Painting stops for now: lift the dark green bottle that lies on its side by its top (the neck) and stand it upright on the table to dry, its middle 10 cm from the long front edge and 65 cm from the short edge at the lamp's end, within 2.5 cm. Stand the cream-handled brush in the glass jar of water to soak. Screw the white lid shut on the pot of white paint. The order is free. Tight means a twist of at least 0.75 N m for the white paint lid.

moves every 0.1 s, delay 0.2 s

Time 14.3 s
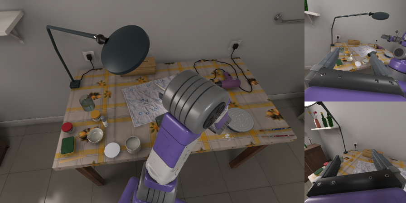C552 R515626366433507574574491567094e518562298 L385625254530507595595497470094e422573179

hold
R496506498500497499500 L503503505498500502500
R491516494500493498500 L508507512494501505500
R483530489499487496500 L515514524488502509500
R475545484499480494500 L521521535482503514500
R472554481499477494500 L525525540478503517500
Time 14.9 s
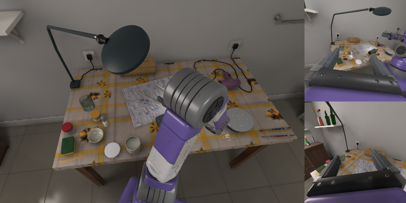C552 R511633363426510567566489574094e520564305 L389628259531518593595501468094e424571180

R473557480498477494500 L526526541477503517500
R476557481497480494500 L526526540478503517500
R479558482496483495500 L525527539478503517500
R483560483496486495500 L524528539480504516500
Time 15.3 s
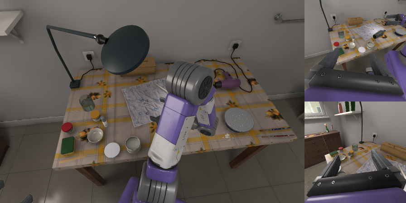C552 R500657355410518539537487592094e522578328 L400639277526554580591513461094e430567186

R485561484495488495500 L524530538481505515500
R486561485494490495500 L524532537482505514500
R487561485494490495500 L523534535483506512500
R487560485495490495500 L524536534484507511500
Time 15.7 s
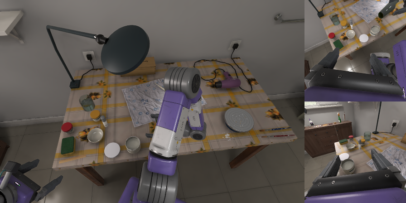C552 R493684348406527520519492598094e522598345 L411652293516579559584521450094e430566202

R488558486495490496500 L525538534485508510500
R490547489496492496500 L525541533486509508500
R493531492497495497500 L524543531487510506500
R496516495498498498500 L524544530488510506500
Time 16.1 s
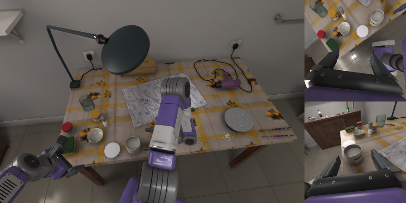C552 R487708342406533505504498600094e520619353 L421669308509592538574519435094e435570229

R499506498 L524545530488510505500
L525546531488510505500
L524546531489510505500
L523544530489510505500
